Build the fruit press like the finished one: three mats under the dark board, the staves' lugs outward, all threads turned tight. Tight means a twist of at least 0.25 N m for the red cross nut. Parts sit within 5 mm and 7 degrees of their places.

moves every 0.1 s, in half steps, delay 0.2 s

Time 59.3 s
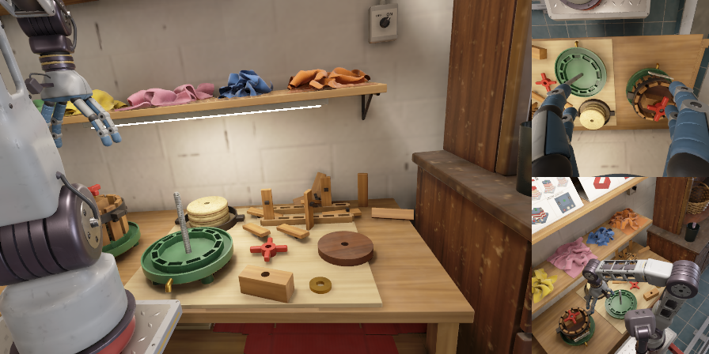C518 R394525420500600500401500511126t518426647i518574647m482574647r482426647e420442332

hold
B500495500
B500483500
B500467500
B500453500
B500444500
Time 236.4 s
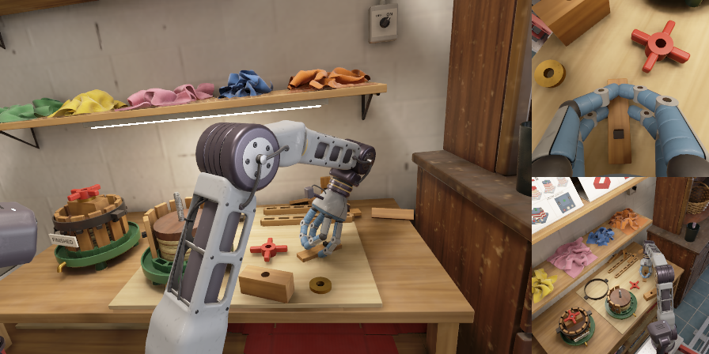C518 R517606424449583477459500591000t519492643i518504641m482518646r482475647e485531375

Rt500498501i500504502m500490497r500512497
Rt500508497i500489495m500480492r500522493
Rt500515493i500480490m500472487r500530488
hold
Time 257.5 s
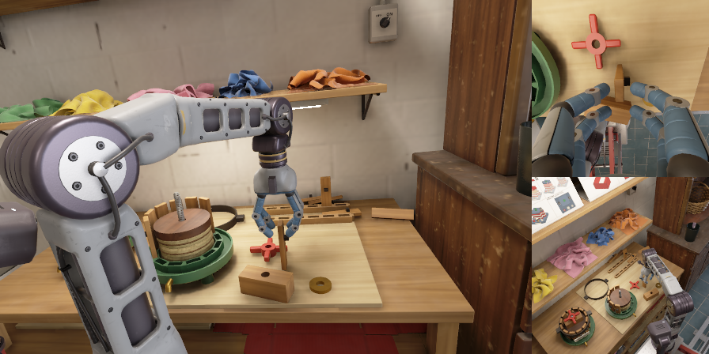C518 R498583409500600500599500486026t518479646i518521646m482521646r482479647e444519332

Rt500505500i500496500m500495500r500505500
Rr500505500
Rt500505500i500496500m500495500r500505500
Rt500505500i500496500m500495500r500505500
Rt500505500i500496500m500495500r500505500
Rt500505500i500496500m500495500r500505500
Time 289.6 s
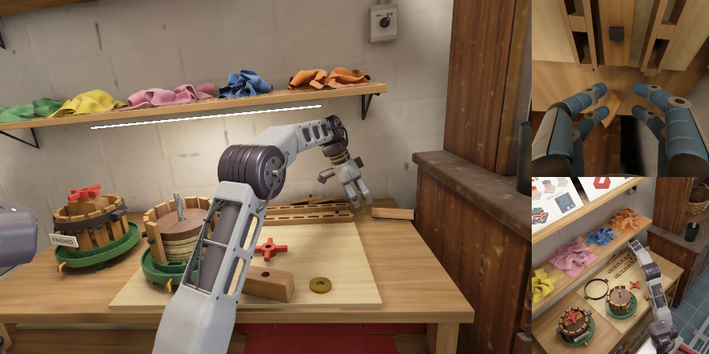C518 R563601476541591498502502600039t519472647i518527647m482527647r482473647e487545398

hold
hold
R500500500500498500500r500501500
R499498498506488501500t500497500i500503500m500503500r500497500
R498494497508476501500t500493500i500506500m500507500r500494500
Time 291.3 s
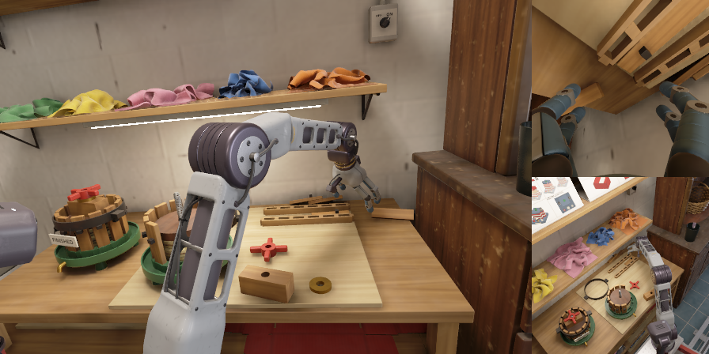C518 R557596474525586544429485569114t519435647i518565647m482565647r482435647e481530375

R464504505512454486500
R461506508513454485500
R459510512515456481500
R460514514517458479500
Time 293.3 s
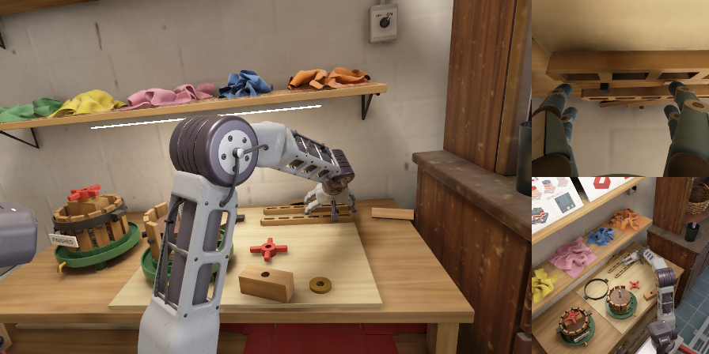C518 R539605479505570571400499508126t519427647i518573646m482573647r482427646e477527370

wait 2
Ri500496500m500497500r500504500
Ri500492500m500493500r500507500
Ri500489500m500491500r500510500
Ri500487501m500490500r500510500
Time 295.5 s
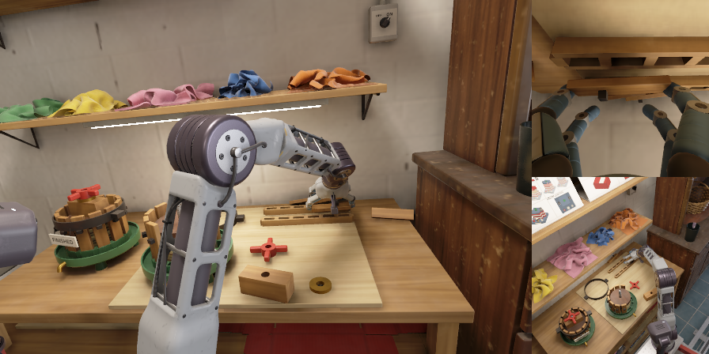C518 R539599479505570571400499508116t518432646i518564646m482542649r482459649e476526368

R484462477501556560500t500505501i500492501m500508499r500492499
R485460474502564567500i500493501m500506499r500494499
R483464472501566570500i500492502
R485470471500566571500t500509502i500486502m500496500r500504500
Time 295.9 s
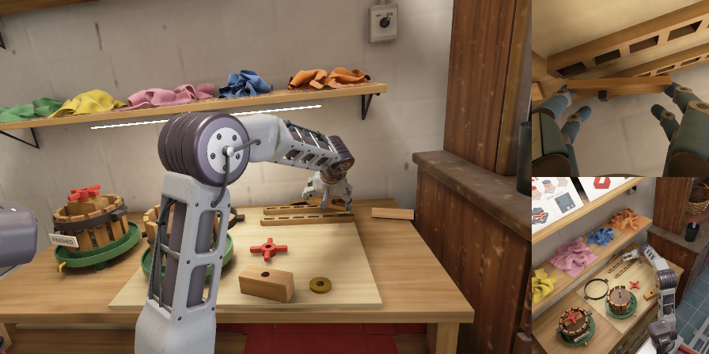C518 R536593475504571570413467538117t518432646i518565646m482555648r482446648e472524364

R486472473500568571500t500515503i500477503m500486501r500514501
R486476473500568571500t500523503i500467501m500475500r500525500
R485480471500568571500t500524503i500465501m500477499r500523499
R487488470501566573500t500520503i500470502m500489500r500510500
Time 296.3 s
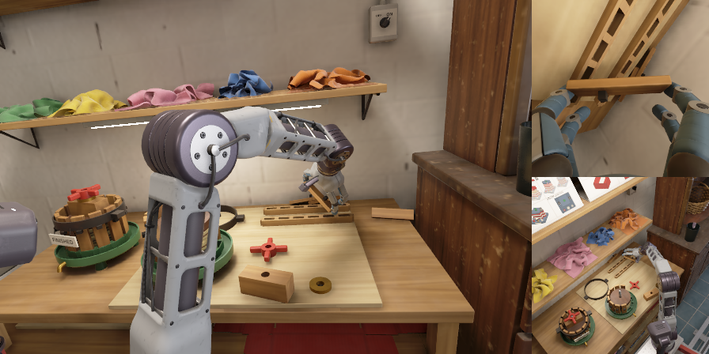C518 R533587469502572569465436568115t518433646i518564646m482549648r482452648e468522359

R488490471501566573500t500515503i500478502m500506501r500494501
R488496471498566572500t500512502i500483502m500515501r500485501
R488498471497566574500t500510502i500487502m500516500r500484500
R487500470497566574500t500508502i500489502m500514499r500487499
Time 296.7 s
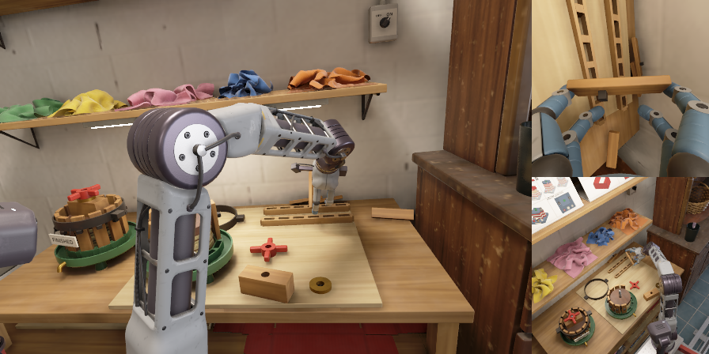C518 R530584463498572570532435568115t518432646i518564646m482537649r482464648e466521355

R487502470495566572500t500506502i500491502m500510499r500490499
R488504469494566573500t500505501i500492501m500508499r500492499
R489506470494566573500t500505501m500506499r500494499
R488510469492566575500t500504501i500493501
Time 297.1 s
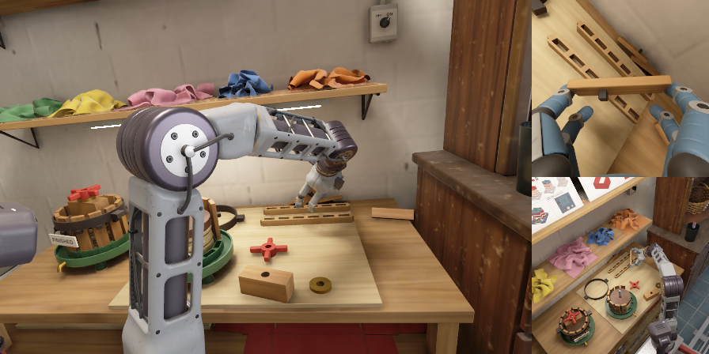C518 R527585457493572570585468541117t518432646i518565646m482553648r482448648e463520352

R488510469491566573500t500508502i500487502m500497500r500503500
R488512469489564574500t500513503i500479503m500488501r500512501
R491510469488564573500t500521503i500469502m500478501r500522501
R490512467487564574500t500524503i500464502m500476500r500524500
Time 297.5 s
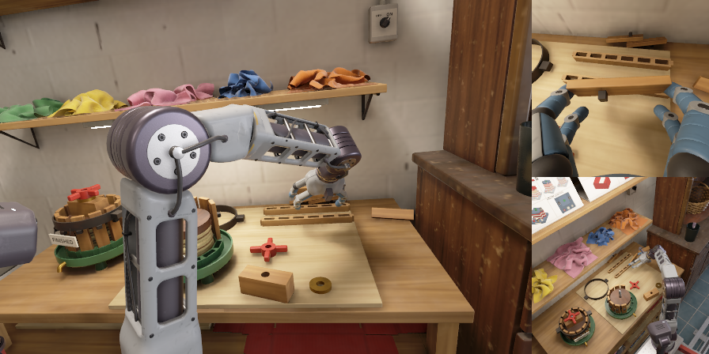C518 R525586451489571570598519497116t518433646i518565645m482556647r482446647e461520349

R488512469487564574500t500521503i500469502m500487500r500513500
R488514469485564572500t500515503i500477503m500502501r500497501
R490514467483564572500t500512503i500482503m500513501r500487501
R489514466481564573500t500509502i500486502m500516500r500484500
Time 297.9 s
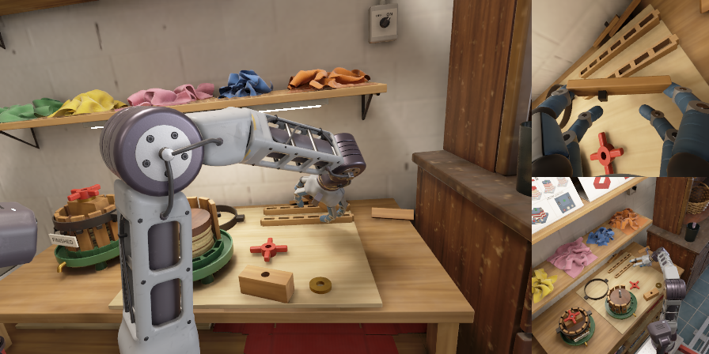C518 R522589444483570570565561455115t518433646i518564646m482533648r482468648e460519347

R490512467480564572500t500507501i500489502m500514499r500486499
R490512467480564572500t500506501i500490502m500511499r500489499
R490514467477564571500t500505501i500492502m500508499r500492499
R489516466477564571500t500504501m500506499r500494499
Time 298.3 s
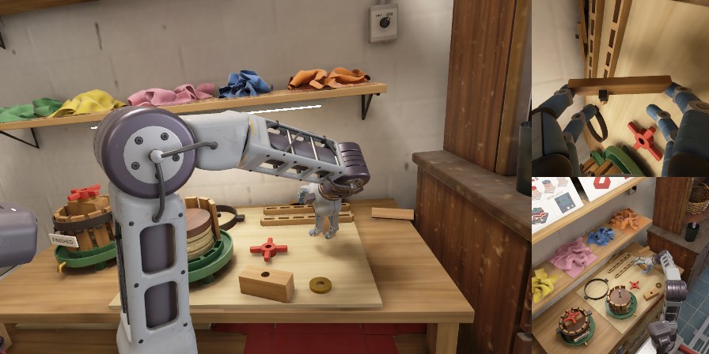C518 R520592437480570569503571429116t518433646i518565646m482550649r482451648e458519345

R489516466476564570500t500505501
R490516467473564569500t500508502i500485502m500496500r500504500
R490520467473564569500t500515503i500476502m500485501r500515501
R489524470475558562500t500523503i500465501m500475500r500525500
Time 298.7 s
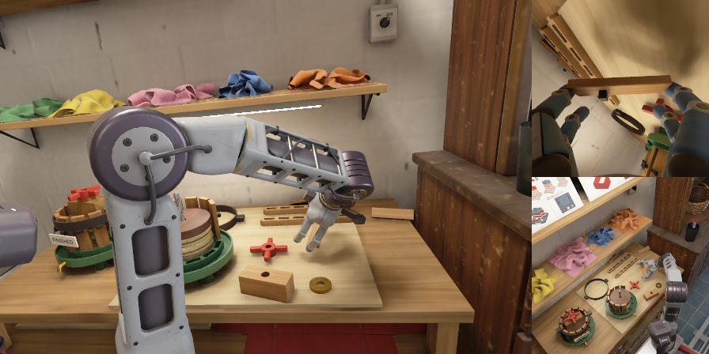C518 R518595430476570568440544433116t518433646i518565646m482557648r482444647e457519344

R492526476480546549500t500524503i500465501m500477499r500523499
R495522484485530532500t500520503i500471502m500491500r500509500
Rt500514503i500478503m500507501r500493501
R499504498498504504500t500511502i500483502m500515501r500485501
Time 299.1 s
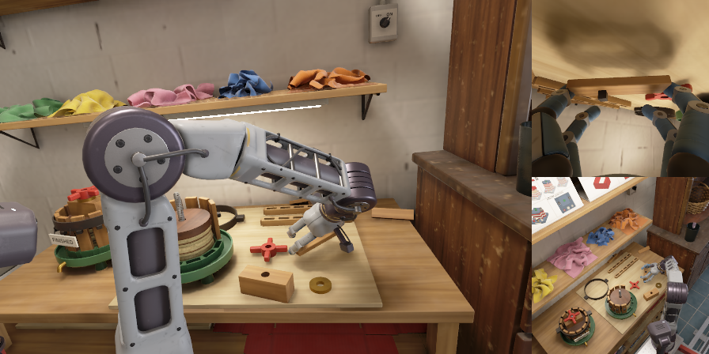C518 R516600425473570566409504458114t518434646i518564646m482533648r482468647e457519343

Rt500509502i500487502m500516500r500484500
Rt500508502i500489502m500514499r500487499
R498506501t500505501i500492502m500511499r500489499
R496518501t500504501i500492502m500509499r500492499
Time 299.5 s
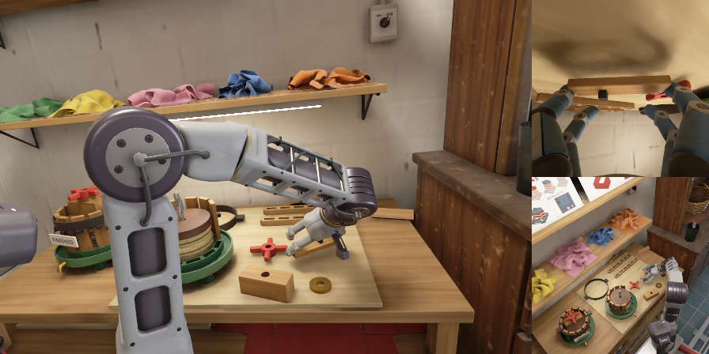C518 R516601424472570565408500461116t518433646i518565646m482547649r482454648e457519343

R494526502i500493501r500494499
R496528501t500505502i500490502m500501500r500498500
R500520500t500510502i500484503m500493501r500506501
R502510499t500517503i500474503m500483501r500517501
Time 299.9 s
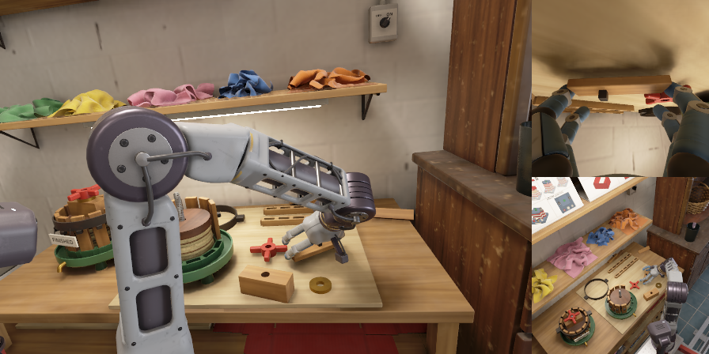C518 R515604425472570565408500461117t518432646i518565646m482557648r482444647e458519344

Rt500524502i500465501m500474499r500526499
Rt500524503i500465501m500478499r500522499
Rt500525501i500465500m500487498r500513498
Rt500512502i500482502m500501500r500499500
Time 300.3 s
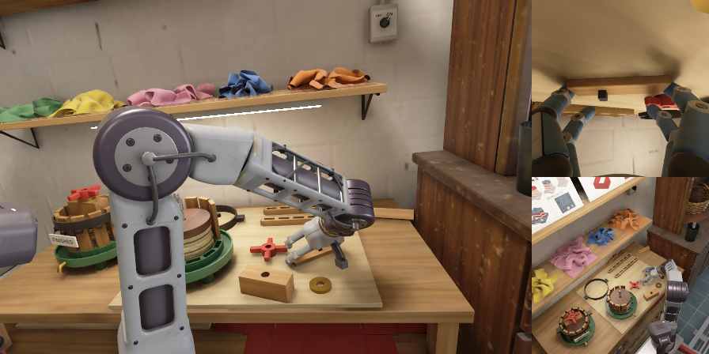C518 R515606425472570565408500461114t518434646i518564646m482538648r482463648e459519344

Rt500499500i500499500m500511501r500490501
Ri500500501r500489501
Rt500499501m500509501r500491501
Ri500500501
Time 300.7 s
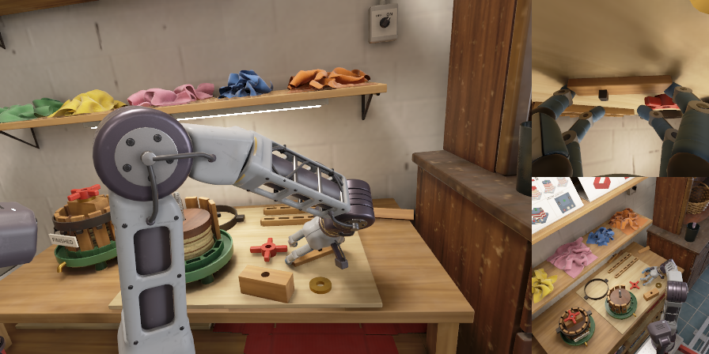C518 R515606425472570565408500461118t518432646i518565646m482537648r482464648e459519344

Rt500499500i500501500m500503500r500496500
Rt500495500i500504500m500506500r500494500
Rt500492499i500507500m500513499r500488499
Ri500509499m500519498r500482499
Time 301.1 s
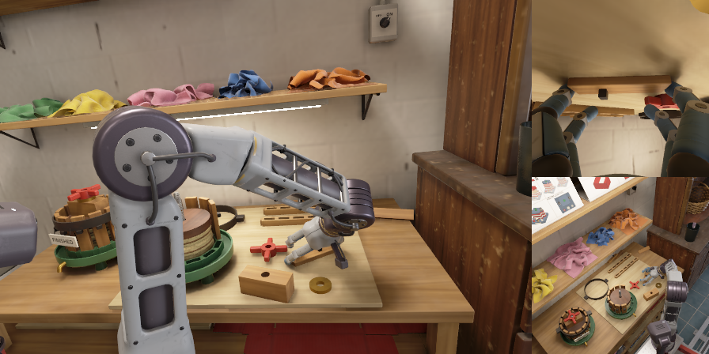C518 R515606424473570565408500461122t518430646i518568646m482544649r482457648e459519344

Rt500493497i500509497m500523498r500478498
Rt500497498i500506498m500519499r500480499
Rt500499499i500502499m500512499r500486499
Rt500502501
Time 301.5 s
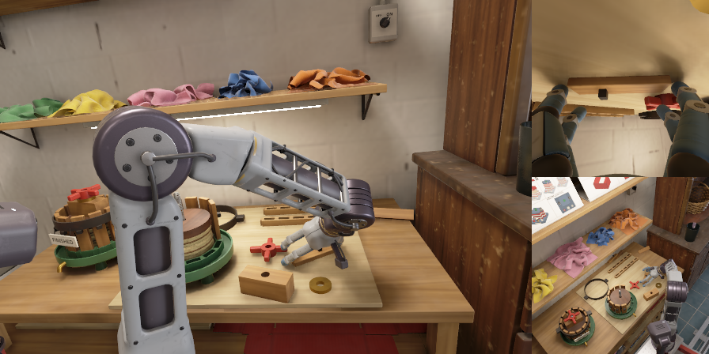C518 R515606424472570565408500461126t518421644i518578644m482569647r482434647e459519344

Rt500503502i500498501
R498490501t500503502i500497502
R498468501t500503501i500497502
R500462500t500503501i500497502
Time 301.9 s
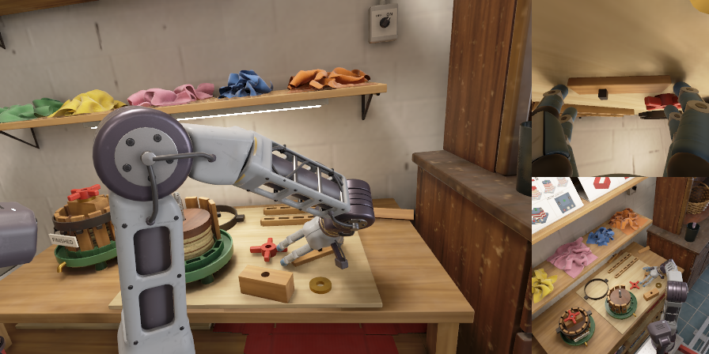C518 R515606425472570565408500461126t518423646i518577645m482573647r482427646e458519344

Rt500503501i500497501
hold
R500500500i500498500
hold
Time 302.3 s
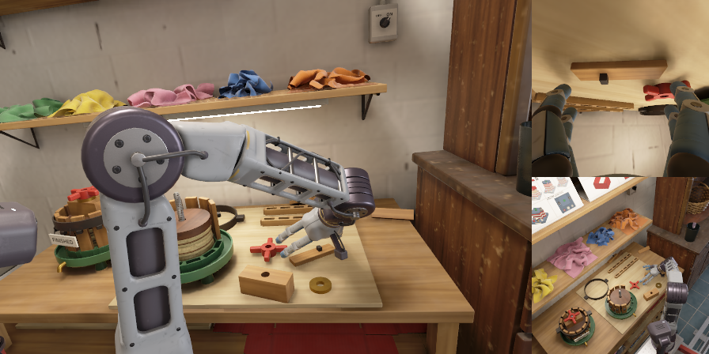C518 R515601425473570565408500461126t518427647i518573647m482573647r482427646e456519343

R504498502499494496500t500503500i500497500m500497500r500504500
R512494503496482488500t500506500i500494500m500493500r500508500
R519488505494472482500t500509500i500491500m500490500r500510500
R519486505491466479500t500510500i500490500m500490500r500510500
R515488506490462480500t500509500i500489500m500490500r500510500
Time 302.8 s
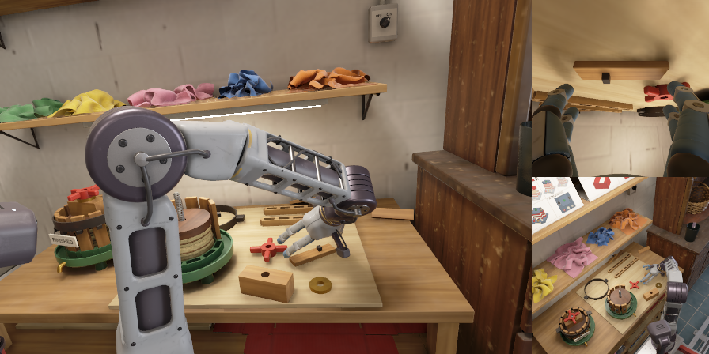C518 R516600425471573562411504454121t518432647i518568647m482568647r482433647e459519345

R512490506488460481500t500507500i500489500m500490500r500511500
R511494504489460486500t500505500i500489500m500489500r500511500
R509496505489462489500t500505500i500489500m500489500r500512500
R509498505488462491500t500506500i500489500m500489500r500512500
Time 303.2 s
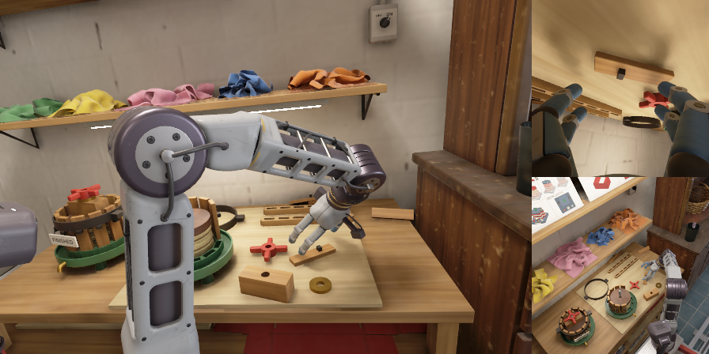C518 R519598425467581548428511432096t518443647i518555647m482555647r482445647e465520349

R508498504488462494500t500507500i500488500m500489500r500512500
R507502502488462497500t500508500i500488500m500489500r500512500
R507504502489462499500t500509500i500488500m500489500r500512500
R504504502490460500500t500509500i500489500m500488500r500510500
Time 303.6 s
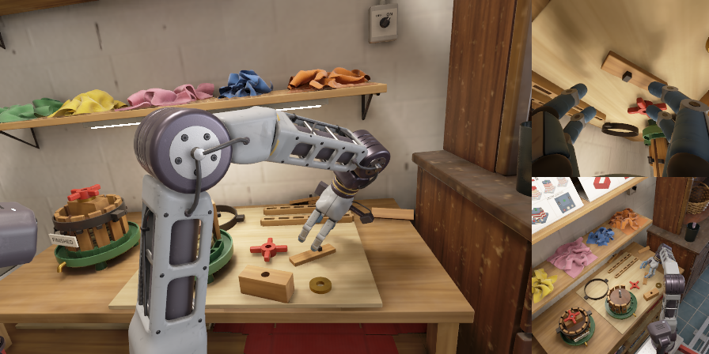C518 R521597426461587531450508414076t518450647i518542647m482542647r482459647e472522355

R504506502491458502500t500509500i500495500m500495500r500505500
R504506502494458502500t500509500i500496500m500495500r500503500
R506508501495458504500t500510500
R504508499497458505500t500506500
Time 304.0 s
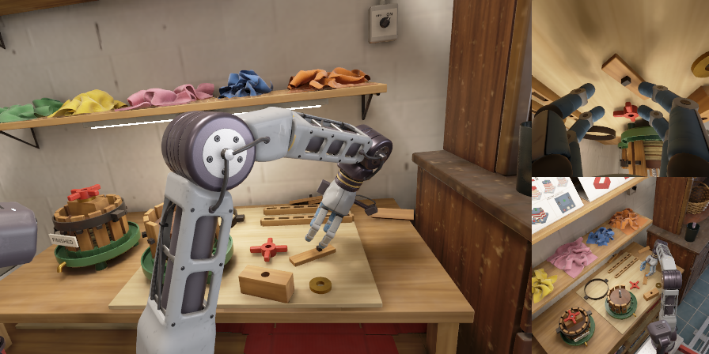C518 R522598425455588513476502403054t518461647i518531647m482532647r482469647e479525362

R504510499498456507500t500502499i500498499m500498499r500502499
R504510499499458506500t500503500i500499500m500499500r500501500
R504512499501462507500t500502500
R502510499501472504500t500502500
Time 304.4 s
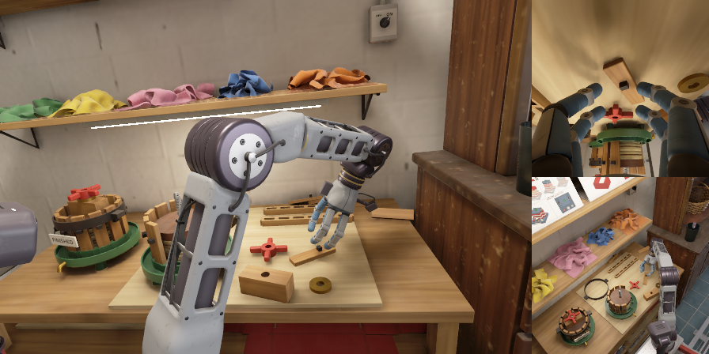C518 R523600425450586496506499400045t518469647i518529646m482529647r482471646e484529369

hold
hold
hold
R492510496498500501500
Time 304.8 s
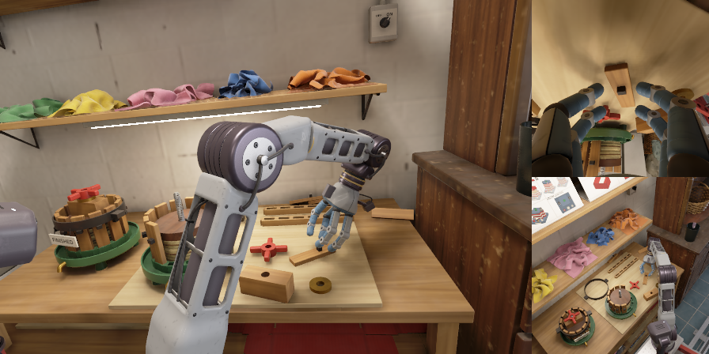C518 R523601424449585489522500402042t518471647i518529647m482529647r482471647e486530371

R484520492
R482526494
R486522495
R490514497
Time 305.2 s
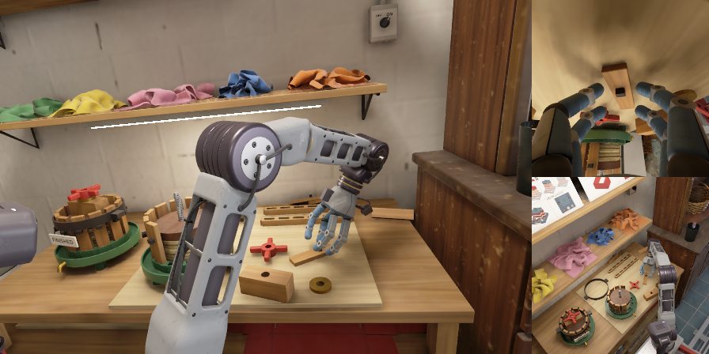C518 R521605423449585488522500403042t518471647i518529647m482529647r482471647e485530371

hold
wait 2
Rt500504500i500497500m500496500r500504500
R500502500t500507500i500493500m500492500r500507500
R500502500501500502500t500510500i500490500m500489500r500510500
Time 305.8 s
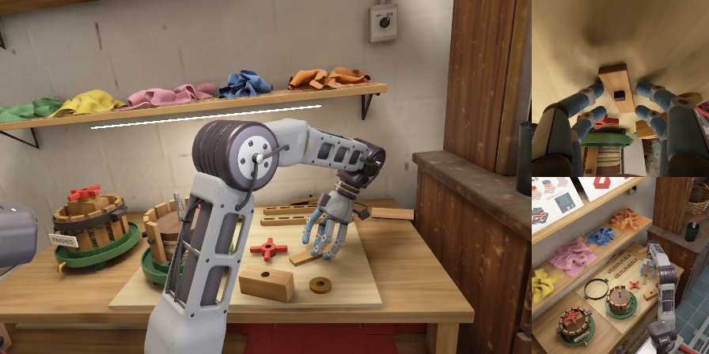C518 R520606423449585488522499403042t518471647i518529647m482529647r482471647e484530370

Rt500511500i500488500m500488500r500511500
Rt500506500i500487500m500494500r500505500
Rt500500499i500498499m500495500r500506500
Rt500505498i500491497m500494498r500505498
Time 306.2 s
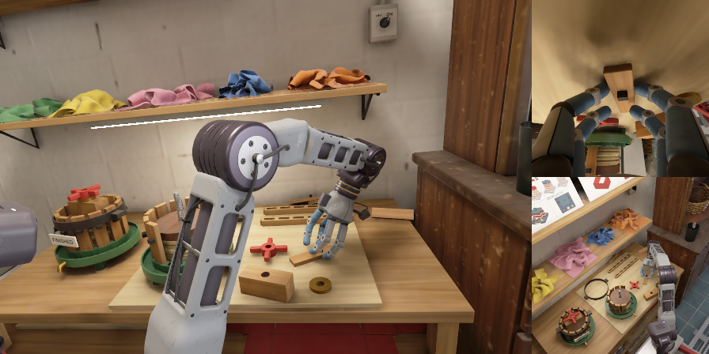C518 R520606423449585488522499403029t518481647i518526648m482517647r482482647e484530370

Rt500513495i500481493m500485493r500515494
Rt500519492i500471489m500477488r500522489
Rt500519492i500469488m500480489r500520490
Ri500468488m500485493
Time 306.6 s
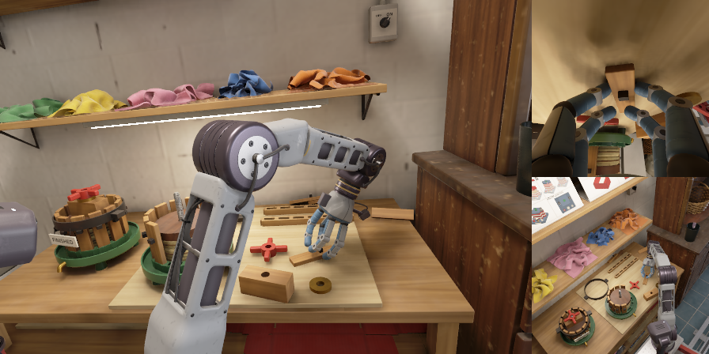C518 R520606423449585488522499403027t518483646i518526647m482507643r482491643e484530370

Ri500469488m500486493r500514493
R498492501
R500474503
R494456505510492503500t500515494i500473490m500490495r500511495
